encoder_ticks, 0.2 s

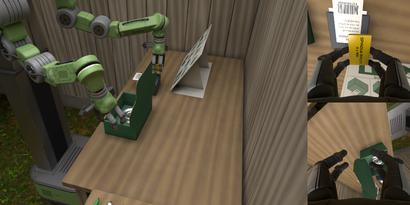R joints 24 -13 78 50 77 -150 -108, 495 -312 993, 11 21 -97, -89 46 0, 56, tips 18 -36 146, 18 36 146, -18 36 147, -18 -36 146. L joints 8 -5 66 43 49 -130 -47, 536 256 911, 1 -3 -100, -7 100 -3, 43, tips 18 30 147, 18 -29 146, -18 -28 147, -18 31 147. Torso joints 756. Base. Camera 831 -970 1640, -20 76 -61, 97 26 0
2316,1895,2940,2621,2921,345,817,56,18,-36,146,18,36,146,-18,36,147,-18,-36,146,2143,1997,2795,2534,2606,567,1519,43,18,30,147,18,-29,146,-18,-28,147,-18,31,147,756,0,0,2048

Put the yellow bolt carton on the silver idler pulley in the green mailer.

2316,1895,2939,2621,2921,346,816,56,18,-36,146,18,36,146,-18,36,146,-18,-36,146,2065,1913,2865,2559,2625,543,1587,28,18,21,145,18,-18,144,-18,-16,144,-18,19,144,756,0,0,2048
